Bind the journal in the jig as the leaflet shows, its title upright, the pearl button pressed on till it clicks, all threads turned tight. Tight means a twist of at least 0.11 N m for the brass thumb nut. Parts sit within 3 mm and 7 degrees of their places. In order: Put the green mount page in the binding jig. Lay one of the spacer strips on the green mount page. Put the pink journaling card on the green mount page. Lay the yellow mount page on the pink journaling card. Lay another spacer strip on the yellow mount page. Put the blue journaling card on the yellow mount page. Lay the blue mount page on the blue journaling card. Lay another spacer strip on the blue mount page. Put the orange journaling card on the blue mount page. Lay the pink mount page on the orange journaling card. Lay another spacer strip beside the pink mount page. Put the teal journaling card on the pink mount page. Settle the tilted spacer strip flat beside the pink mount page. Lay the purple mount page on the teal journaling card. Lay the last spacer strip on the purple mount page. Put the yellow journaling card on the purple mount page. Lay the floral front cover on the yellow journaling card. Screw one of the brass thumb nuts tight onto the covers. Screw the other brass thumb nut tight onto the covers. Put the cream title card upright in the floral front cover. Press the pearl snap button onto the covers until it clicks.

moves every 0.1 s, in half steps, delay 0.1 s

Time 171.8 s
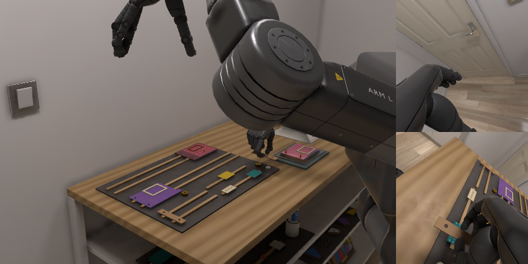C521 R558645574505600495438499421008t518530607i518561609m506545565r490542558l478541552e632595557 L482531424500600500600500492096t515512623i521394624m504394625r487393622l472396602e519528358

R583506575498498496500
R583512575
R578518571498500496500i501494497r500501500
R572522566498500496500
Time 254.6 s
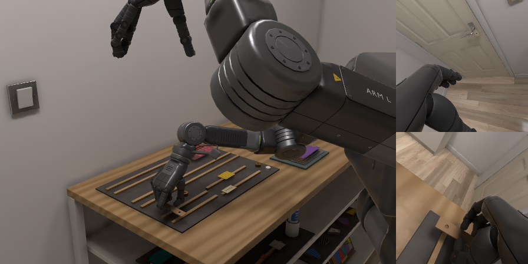C521 R480653497500600501437501423007t518530606i518560609m506544565r490541558l479541552e567617537 L481531424500600500600500492096t515512623i521394624m504394625r487393622l472396602e519528358

R501496498
hold
R503498500
R512492508
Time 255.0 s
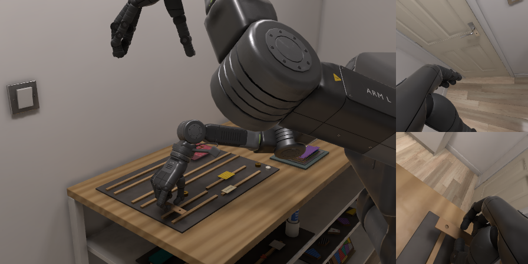C521 R481653497500600501437501423008t518530606i519560609m506545565r490541558l478541552e567617537 L481531424500600500600500492096t515512623i521394624m504394625r487393622l472396602e519528358

R524484521
R545474542498500499500
R562466560
R574470570497500497500
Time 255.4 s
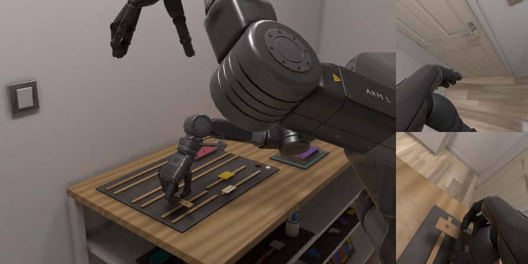C521 R490648507501600500437500423008t518530606i519560609m506545565r490541558l478541552e575614545 L481531424500600500600500492096t515512623i521394624m504394625r487393622l472396602e519528358

R578478571e578476550
R581488574e582474546
R580494575497500497500
R580498575
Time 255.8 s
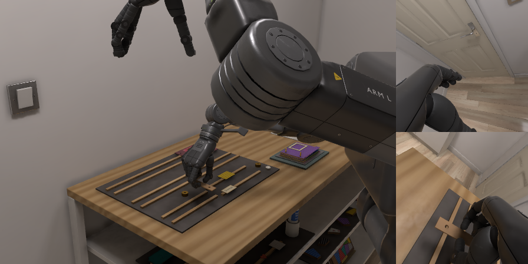C521 R505646521502600498436500423008t518530606i519560609m506545565r490541558l478541552e592609555 L482531424500600500600500492096t515512623i521394624m504394625r487393622l472396602e519528358

R580498575498498496500
R581498574
R581498574
R580498573497500497500e574476504
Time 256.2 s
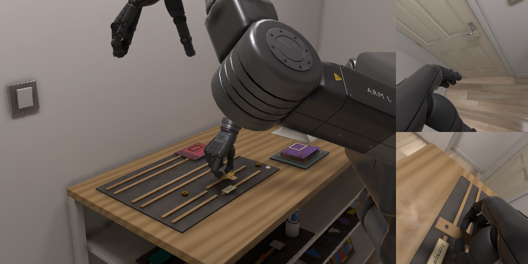C521 R522646537503600497437499422008t518530606i519560609m506545565r490541558l478541552e610599561 L482531424500600500600500492096t515512623i521394624m504394625r487393622l472396602e519528358

R580500575e566488494
R580500575498500496500
R580500575
R582500577498498496500
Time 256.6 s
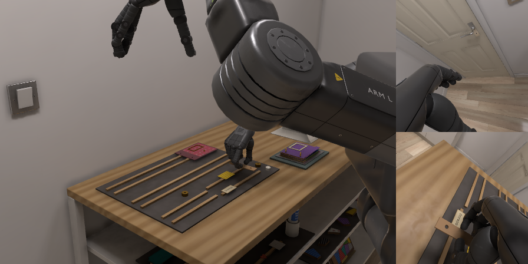C521 R538645553504600495437499422008t518530606i519560609m506545565r490541558l478541552e623597559 L482531424500600500600500492096t515512623i521394624m504394625r487393622l472396602e519528358

R583500575
R580500575498500496500
R580500575
R580500575498500496500
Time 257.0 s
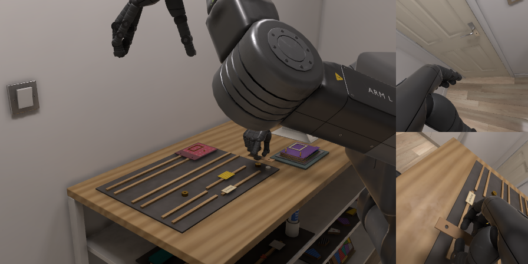C521 R555645570505600494437498422008t518530606i519560609m506545565r490541558l478541552e631597557 L482531424500600500600500492096t515512623i521394624m504394625r487393622l472396602e519528358

R581502574498498496500
R581506574498498496500
R580512573498500496500
R576518572498500496500
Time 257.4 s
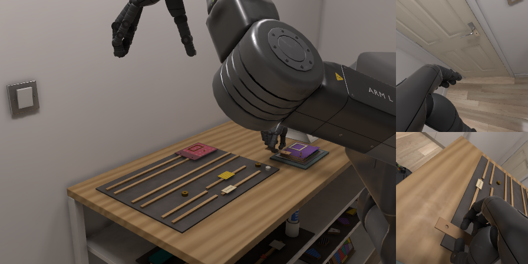C521 R572646586506600493438498422008t518530606i519560608m506545565r490541558l478541552e634594557 L482531424500600500600500492096t515512623i521394624m504394625r487393622l472396602e519528358

R571522568
R554520550498500496500
R536514532
R518506513
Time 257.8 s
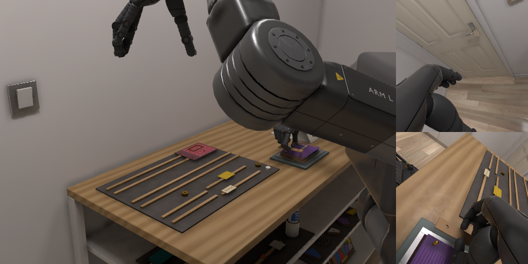C521 R583650597508599491438498422008t518530606i519560608m506545565r490541558l478541552e631592559 L482531424500600500600500492096t515512623i521394624m504394625r487393622l472396602e519528358

hold
Rt500501499i500494497r500501500
R500498497501500498500
hold
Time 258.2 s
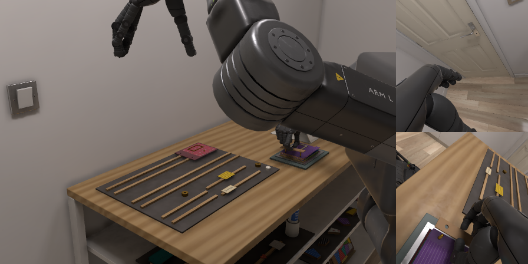C521 R584651598508599492438499421008t518529607i518560608m506545565r490542558l478541552e631592560 L482531424500600500600500492096t515512623i521394624m504394625r487393622l472396602e519528358

R500498500
R505500507503498500500
R509502514506498500500e496486510
R506504511e495490509
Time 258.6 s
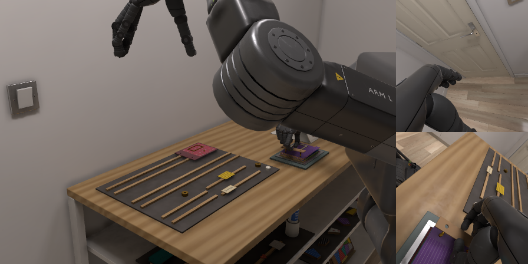C521 R585651600509599493439500421008t518529607i518560608m506545565r490542558l478541552e631591560 L482531424500600500600500492096t515512623i521394624m504394625r487393622l472396602e519528358

R502504504
hold
hold
hold
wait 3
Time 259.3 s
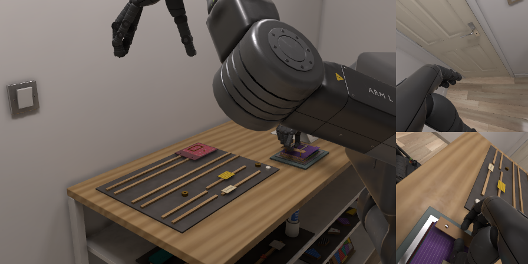C521 R586652600509599494439501421008t518529607i518560608m506545565r490542558l478541552e631590561 L482531424500600500600500492096t515512623i521394624m504394625r487393622l472396602e519528358

R498498496
hold
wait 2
R501496498502498501500
R501498498502496501500
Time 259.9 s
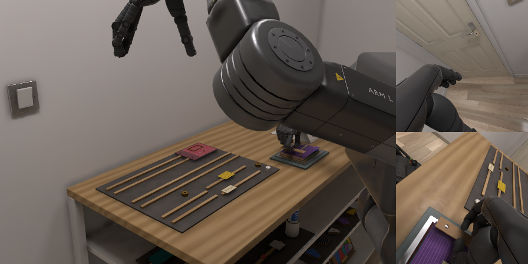C521 R586652600508600495439501420008t518529607i518560608m506545565r490542558l478541552e631590560 L482531424500600500600500492096t515512623i521394624m504394625r487393622l472396602e519528358

R501502498
R498506499
R498508499
R500510497
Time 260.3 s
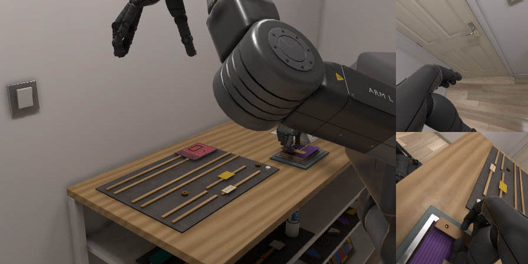C521 R586654600508600495440501420008t518529607i518560608m506545565r490542558l478541552e630591560 L482531424500600500600500492096t515512623i521394624m504394625r487393622l472396602e519528358

R500510497
R500510497t499501499i501496498
R498506499i500499500
Rt500499500i500501500
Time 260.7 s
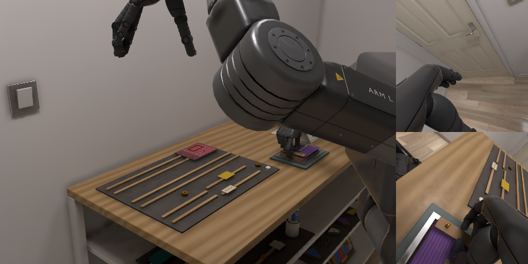C521 R586656600508600495440501420008t518529607i518560608m506545565r490542558l478541552e630592560 L482531424500600500600500492096t515512623i521394624m504394625r487393622l472396602e519528358

Rt500498500i500502500
Rt500497501i500502500
Rt499495501i499508500m500499504r500500502l500499502
Rt499498499m500500506r500500504l501497503
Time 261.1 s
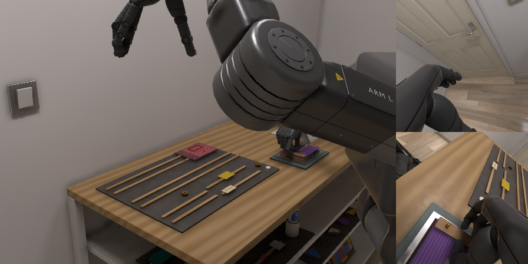C521 R586656600508600495440501420013t518526607i518563608m506544566r490542558l478541552e629592560 L482531424500600500600500492096t515512623i521394624m504394625r487393622l472396602e519528358

Ri499505499m500499507r500500504l500498505
R500496497t500501499m500500505r500500503
R500484497t500501500r500500502l500501503
R500472497m500500502r500500502l501500502
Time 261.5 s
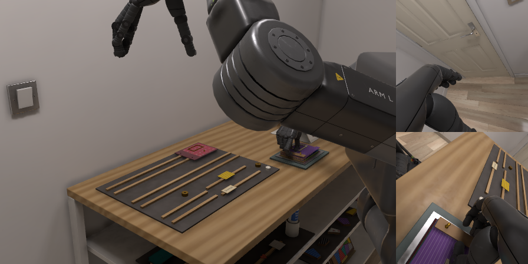C521 R586654600508600495440501420016t517525606i517568608m506544573r490542563l478539558e630591560 L482531424500600500600500492096t515512623i521394624m504394625r487393622l472396602e519528358

R500466497l501500502
R500468497r500499501
R498480499r500499501
R498492499
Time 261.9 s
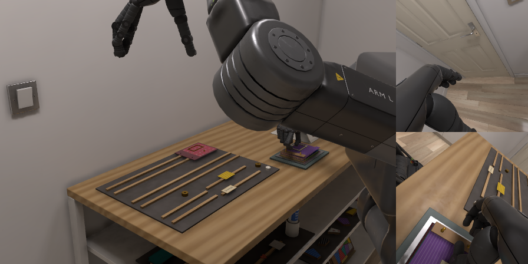C521 R586649600508600495440501420016t517526606i517569608m506543574r490541565l479539559e631590560 L482531424500600500600500492096t515512623i521394624m504394625r487393622l472396602e519528358

Rr500499501
hold
R500498497502500501500t500503500i500497500r500499501
R498502499505504507500t500505500i500495500
R499510502508506512500
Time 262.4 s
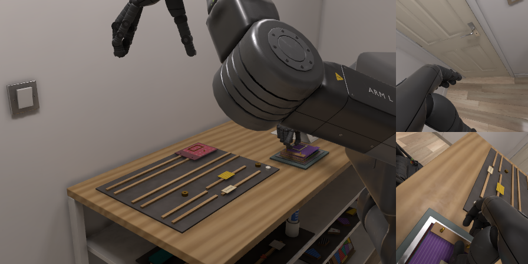C521 R585650601506600496439501421012t517528606i517566608m506543574r490540566l479539559e632590560 L482531424500600500600500492096t515512623i521394624m504394625r487393622l472396602e519528358

R497514503508506512500i500495500
R496512502506504508500i500495500
R496512502t500501500i500495500
R498514499t500502500i500495500
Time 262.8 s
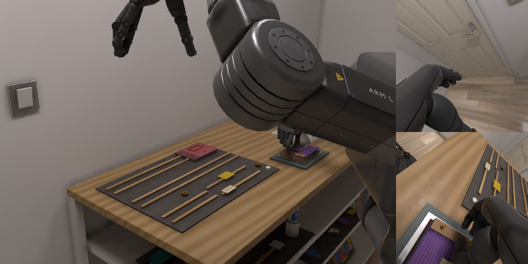C521 R585653601500600500437500422006t517531606i518561608m506543574r490540566l479539559e634593558 L482531424500600500600500492096t515512623i521394624m504394625r487393622l472396602e519528358

R498512499t500503500i500496500
R500508497t500504500i500497500
R500504497t500504500
Rt500503500
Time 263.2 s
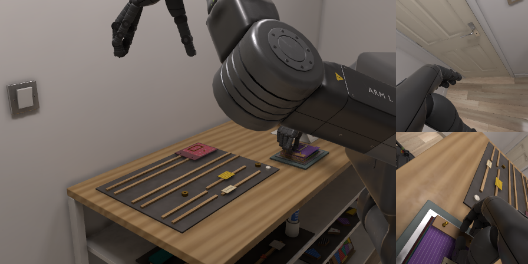C521 R585655602500600500437500422000t517535607i518557608m506543574r490540566l479539559e633594557 L482531424500600500600500492096t515512623i521394624m504394625r487393622l472396602e519528358

Rt500499499i500499499
Rt501501498i501497498m500500498r500500499l500500499
Rt501502498i501496498m500500497r500500497l501500497
Rm500500497
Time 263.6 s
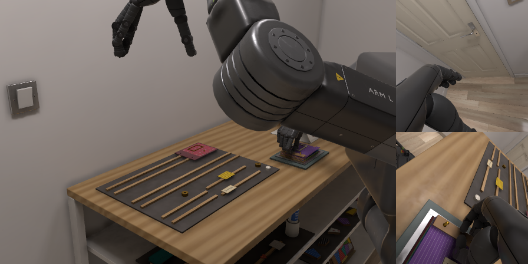C521 R585656602500600500437500422000t518536605i519555607m506543573r490540565l479539559e633594557 L482531424500600500600500492096t515512623i521394624m504394625r487393622l472396602e519528358

Rt500499501i500502501m500500502r500500501l500500501
R498498499t499500502i499503502m500500502
Rm500500502
R498500499t500501501m500500501r500500501l500500501
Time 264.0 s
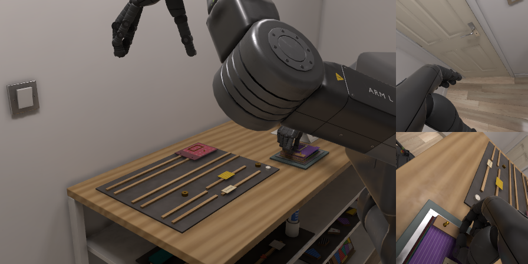C521 R585656602500600500437500422000t517537606i519555608m506543573r490540565l479539559e633594558 L482531424500600500600500492096t515512623i521394624m504394625r487393622l472396602e519528358

Ri500501500
hold
R500500497
hold
